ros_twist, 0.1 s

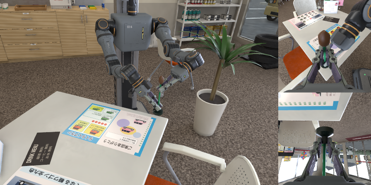R 706 -56 114, 47 55 -69, -76 65 0, 17. L 707 -51 220, 14 -85 -50, -99 -17 1, 6. Camera 1451 -440 688, -80 30 -51, 33 94 4

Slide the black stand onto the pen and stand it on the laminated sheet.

right_twist: {linear: {x: 0.000, y: 0.000, z: 0.000}, angular: {x: 0.00, y: 0.00, z: 0.00}}
right_gripper: {position: 0.000}
left_twist: {linear: {x: -0.001, y: 0.001, z: -0.020}, angular: {x: 0.00, y: 0.00, z: 0.00}}
left_gripper: {position: 0.000}
